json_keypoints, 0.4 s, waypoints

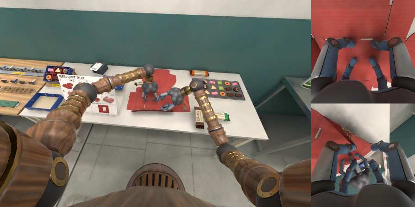R 621 -3 951, -4 71 -71, -4 71 71, 70, tips 0 -44 180, 45 0 179, 0 45 179, -45 0 179. L 745 109 871, 0 0 -100, 68 74 0, 70, tips 0 45 179, 45 0 179, 0 -45 179, -44 0 179. Base. Head 5 55. Camera 104 6 1683, 57 5 -82, 9 -100 0
{"right": {"points": [625.4, -88.0, 1035.7, 622.7, -34.9, 919.1, 619.5, 28.3, 982.4], "thumb": [0.0, -44.4, 179.6], "index": [44.7, 0.3, 179.0], "middle": [0.0, 44.8, 179.3], "ring": [-44.5, 0.3, 178.8]}, "left": {"points": [745.3, 108.7, 990.7, 775.5, 141.7, 870.6, 714.8, 75.5, 870.7], "thumb": [0.0, 44.8, 178.6], "index": [44.9, 0.1, 178.5], "middle": [0.0, -44.6, 178.5], "ring": [-44.5, 0.2, 178.5]}, "base": [0.0, 0.0, 0.000], "head": [0.086, 0.961]}

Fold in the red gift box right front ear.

{"right": {"points": [620.0, -83.9, 1031.5, 616.8, -30.5, 915.2, 613.7, 32.4, 978.5], "thumb": [0.0, -44.4, 178.6], "index": [44.8, 0.3, 179.0], "ring": [-44.7, 0.5, 179.0]}, "left": {"points": [744.6, 109.2, 975.2, 775.7, 143.8, 855.1, 712.8, 74.5, 855.3], "thumb": [0.0, 46.8, 180.6], "index": [43.9, 0.1, 180.5], "middle": [-2.0, -46.7, 179.9], "ring": [-51.4, 1.2, 181.4]}, "base": [0.1, 0.0, 0.000], "head": [0.085, 0.961]}
